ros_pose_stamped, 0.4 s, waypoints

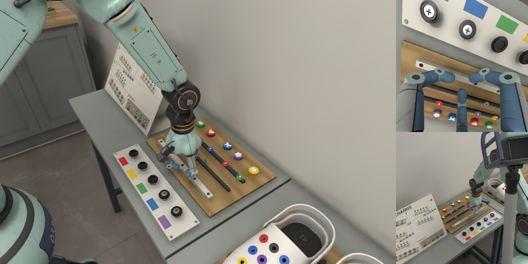R 445 13 46, -1 -1 -100, -1 100 -1, 30, tips 0 -23 132, 20 11 132, -20 12 132. Base. Camera 240 -521 640, 33 71 -63, 90 -43 -2
pose: {position: {x: 0.4451, y: 0.0130, z: 0.0457}, orientation: {x: 0.005, y: -1.000, z: 0.003, w: 0.004}}
gripper: {position: 0.0295}
thumb: {thumb_x: 0.0000, thumb_y: -0.0229, thumb_z: 0.1322}
index: {index_x: 0.0198, index_y: 0.0109, index_z: 0.1323}
middle: {middle_x: -0.0197, middle_y: 0.0116, middle_z: 0.1322}
base: {forward: 0.0000, left: 0.0000, turn_left: 0.000}

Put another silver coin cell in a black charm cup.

pose: {position: {x: 0.5217, y: 0.0510, z: 0.0453}, orientation: {x: 0.298, y: -0.955, z: 0.001, w: 0.003}}
gripper: {position: 0.0297}
thumb: {thumb_x: 0.0000, thumb_y: -0.0228, thumb_z: 0.1322}
index: {index_x: 0.0191, index_y: 0.0105, index_z: 0.1324}
middle: {middle_x: -0.0199, middle_y: 0.0116, middle_z: 0.1323}
